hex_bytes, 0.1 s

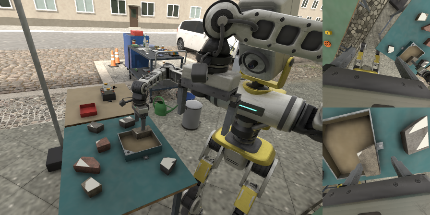R -91 505 731, 0 100 0, -47 0 88, 79. L 107 209 335, 0 100 0, -73 0 68, 110. Base. Camera 582, 2 48 88, 100 -5 0

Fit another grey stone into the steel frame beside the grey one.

84B94280080580177C47D800800800800800800000800800800
